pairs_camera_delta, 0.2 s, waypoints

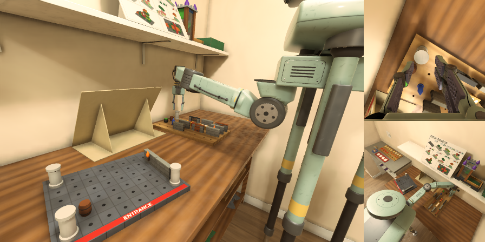R -27 -97 1187, -5 96 28, 99 7 -8, 44. Base. Camera 355, 6 -96 -28

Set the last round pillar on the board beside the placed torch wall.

position x=-6 y=+2 z=+14 rotation rx=+0.5 ry=+0.0 rz=+0.5 | base forward=+0 left=+0 turn_left=+0.0
